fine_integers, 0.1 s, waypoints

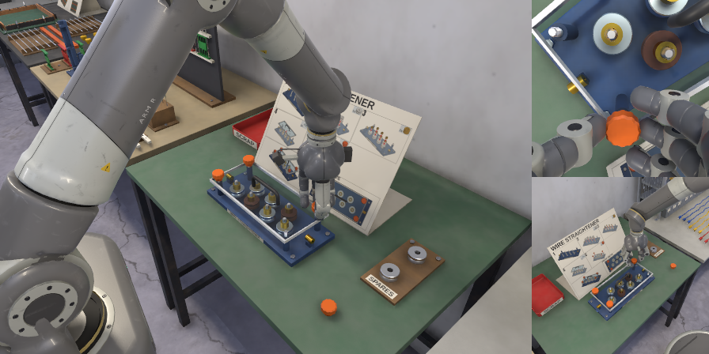R 601 174 93, 1 0 -100, 47 88 0, 26, tips 0 -24 176, 30 17 176, 0 26 178, -30 17 176. Base. Camera 161 -420 725, 37 71 -60, 88 -48 -4
60082,17415,9338,7553,30423,-43,2638,0,-2376,17561,3034,1710,17605,0,2592,17832,-3035,1687,17610,0,0,0

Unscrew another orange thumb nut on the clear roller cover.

60099,17708,9251,-6741,30665,16,1213,0,-1258,17135,3034,1777,17612,0,1554,17555,-3034,1765,17604,-2,2,4
